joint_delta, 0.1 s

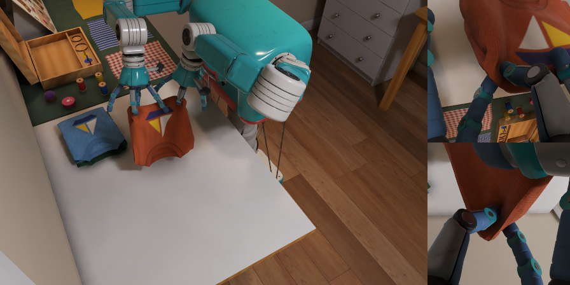R joints 104 19 -60 81 87 -83 25, 458 110 254, 23 34 -91, 46 79 41, 4, tips 0 -7 124, 84 0 118, 0 11 124, -75 0 122. L joints 121 66 -79 134 -71 76 141, 330 133 252, 26 -11 -96, 67 74 10, 3, tips 0 9 124, 75 0 122, 0 -7 124, -75 0 122. Torso joints 369. Base. Camera 649 861 982, -33 -56 -76, -86 51 0

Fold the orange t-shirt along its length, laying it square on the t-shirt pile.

R498507502508499499505496t500514492i501500500m500480488r500500500 L500496501498499499497497t500487493i499500500m500519488r500500500 B501501494
